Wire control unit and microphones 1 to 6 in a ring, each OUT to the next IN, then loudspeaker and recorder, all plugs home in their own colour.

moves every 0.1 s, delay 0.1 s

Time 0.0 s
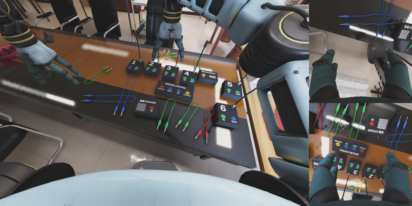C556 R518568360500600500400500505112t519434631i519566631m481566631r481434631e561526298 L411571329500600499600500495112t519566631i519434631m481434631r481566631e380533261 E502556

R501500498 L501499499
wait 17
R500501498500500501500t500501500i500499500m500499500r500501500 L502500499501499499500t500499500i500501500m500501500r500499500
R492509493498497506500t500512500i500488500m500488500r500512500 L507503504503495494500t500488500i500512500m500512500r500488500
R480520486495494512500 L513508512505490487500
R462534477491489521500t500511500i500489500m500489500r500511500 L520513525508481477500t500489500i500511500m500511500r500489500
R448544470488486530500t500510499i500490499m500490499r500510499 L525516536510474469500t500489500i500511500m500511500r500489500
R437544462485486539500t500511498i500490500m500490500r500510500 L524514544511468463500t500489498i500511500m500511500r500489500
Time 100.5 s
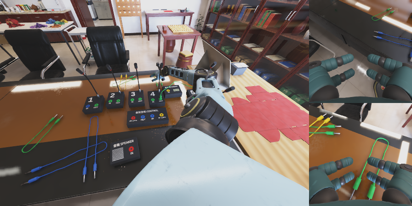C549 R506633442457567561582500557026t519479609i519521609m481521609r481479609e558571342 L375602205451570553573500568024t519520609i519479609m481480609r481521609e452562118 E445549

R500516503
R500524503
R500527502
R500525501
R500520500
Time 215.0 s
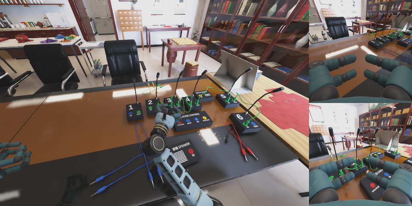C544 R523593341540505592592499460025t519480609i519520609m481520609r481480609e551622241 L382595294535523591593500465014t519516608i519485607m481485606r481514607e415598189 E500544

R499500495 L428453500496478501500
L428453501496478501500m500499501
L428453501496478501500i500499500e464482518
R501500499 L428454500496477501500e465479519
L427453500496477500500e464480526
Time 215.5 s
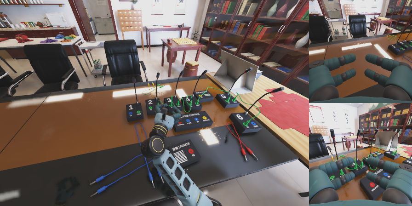C544 R523593339540504592592499460025t519480609i519520609m481520609r481480609e551622241 L353577295508530595600500492017t519517609i519483609m481483609r481516609e401592195 E500544

L427453499496477500500e464475527
L427453499496477500500e464472530
L427454499495477500500e465469534
L427454499495477500500
L428454499495477499500
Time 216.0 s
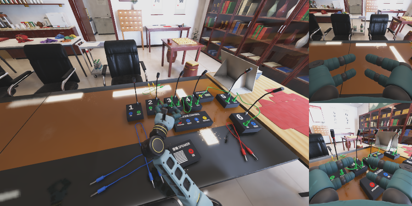C544 R523593339540504592592499460025t519480609i519520609m481520609r481480609e551622241 L323560295481536591598500521017t519517609i519483609m481483609r481517609e387582206 E500544

L432456499496478499500e473460542
L438460499496480499500
L448466499497483499500
L459473498497486499500
L471481498498489500500
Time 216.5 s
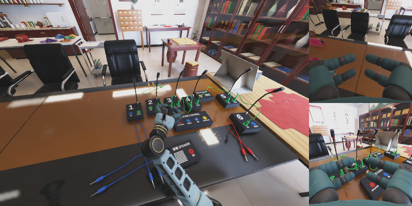C544 R523592339540504592592499460025t519480609i519520609m481520609r481480609e551622240 L297544295460542581590499545017t519517609i519483609m481483609r481517609e377566222 E500544

L481487498
L490492499499495501500
hold
L499498499
L500499499500499500500
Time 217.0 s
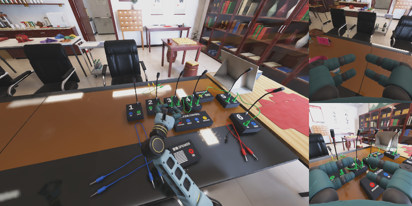C544 R523592339540505592592499460025t519480609i519520609m481520609r481480609e551622240 L290540295453543577586500552017t519517609i519483609m481483609r481517609e375558228 E500544

hold
hold
B500499499
B502494490
B505486474
B508476457
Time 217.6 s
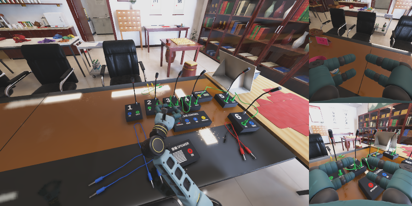C544 R524592339540504591592499460025t519480609i519520609m481520609r481480609e552622241 L290541295453543577585500552017t519517609i519483609m481483609r481517609e375558228 E500544

B511468444
L506497501 B512464436
B511464436
B510468442
B508475454
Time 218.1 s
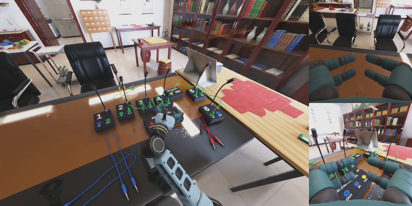C544 R523593339540505591592499460025t519480609i519520609m481520609r481480609e548622240 L290540295453544577585500552017t519517609i519483609m481483609r481517609e372558224 E500544

B506484470
B503493486
B504494487
B509488474
B515479456
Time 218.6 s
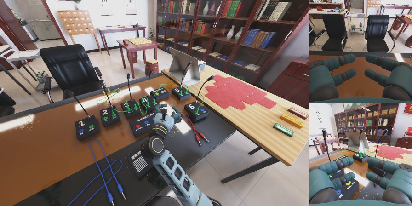C544 R523592339540504592592499460025t519480609i519520609m481520609r481480609e551622241 L290541295453543577585499552017t519517609i519483609m481483609r481517609e375559228 E500544

B520473443
B522469436
B522469436
B519473442
B515479454
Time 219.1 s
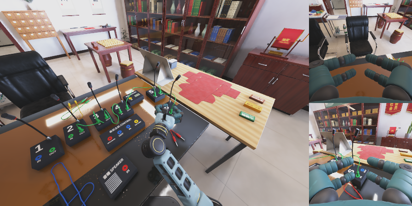C544 R523593339540505591592499460025t519480609i519520609m481520609r481480609e549622239 L290540295453544577585500552017t519517609i519483609m481483609r481517609e373559223 E500544

B510486471
B505494487
B505496487
B512492473
B521485456
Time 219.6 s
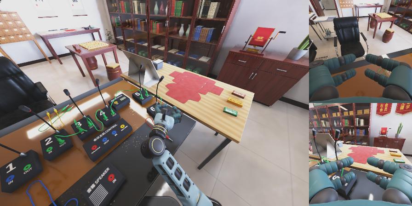C544 R523592339540504592592499460025t519480609i519520609m481520609r481480609e551622242 L290541295453543577585499552017t519517609i519483609m481483609r481517609e375559228 E500544

B527480443
B530477437
B530477437
B527480444
B520485455
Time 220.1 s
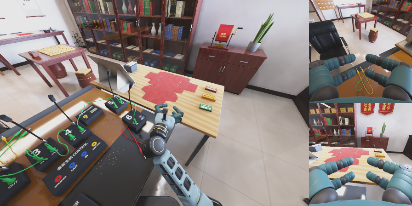C544 R523593339540505591592499460025t519480609i519520609m481520609r481480609e549622239 L290540295453544577585500552017t519517609i519483609m481483609r481517609e373558223 E500544

B512491472
B505496489
hold
hold
hold
